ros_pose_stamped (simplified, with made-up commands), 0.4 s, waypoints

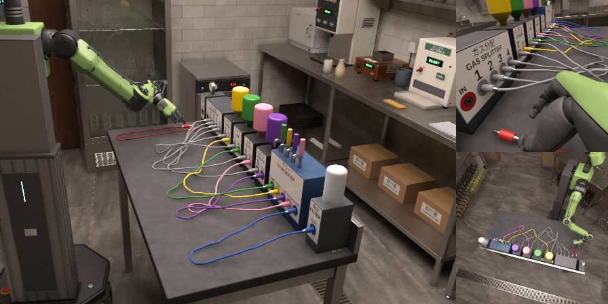R 303 -619 60, 14 -62 -77, -96 -27 4, 17, tips 15 24 125, 15 70 126, 6 43 74, -10 40 66. Base. Camera -1722 -560 845, 90 -13 -42, -12 -99 4
pose: {position: {x: 0.3028, y: -0.6186, z: 0.0601}, orientation: {x: 0.754, y: -0.564, z: 0.256, w: 0.219}}
gripper: {position: 0.0172}
thumb: {thumb_x: 0.0151, thumb_y: 0.0242, thumb_z: 0.1245}
index: {index_x: 0.0153, index_y: 0.0695, index_z: 0.1257}
middle: {middle_x: 0.0065, middle_y: 0.0434, middle_z: 0.0744}
ring: {ring_x: -0.0099, ring_y: 0.0402, ring_z: 0.0662}
base: {forward: 0.0000, left: 0.0000, turn_left: 0.000}

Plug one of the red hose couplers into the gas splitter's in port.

pose: {position: {x: 0.3111, y: -0.6561, z: 0.0632}, orientation: {x: 0.743, y: -0.581, z: 0.250, w: 0.219}}
gripper: {position: 0.0174}
thumb: {thumb_x: 0.0152, thumb_y: 0.0240, thumb_z: 0.1246}
index: {index_x: 0.0152, index_y: 0.0696, index_z: 0.1259}
middle: {middle_x: 0.0065, middle_y: 0.0435, middle_z: 0.0746}
ring: {ring_x: -0.0099, ring_y: 0.0402, ring_z: 0.0663}
base: {forward: 0.0001, left: 0.0000, turn_left: 0.000}
